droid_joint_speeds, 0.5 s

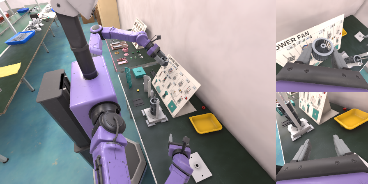R joints 55 100 86 127 162 26 -119, 390 -255 111, 47 75 -46, 85 -53 0, 68. L joints 150 73 35 124 99 41 -16, 519 200 314, 53 -55 -64, -71 -71 2, 56. Torso joints 727. Base. Camera 113 -530 812, 19 70 -69, 94 -33 -7

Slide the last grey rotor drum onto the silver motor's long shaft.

[0.00, 0.00, 0.00, 0.00, 0.00, 0.00, 0.00, 0.28, -0.57, -0.13, 0.41, 0.23, 0.76, -0.25, -0.93, 0.51, 0.000, 0.000, 0.000, 0.000]
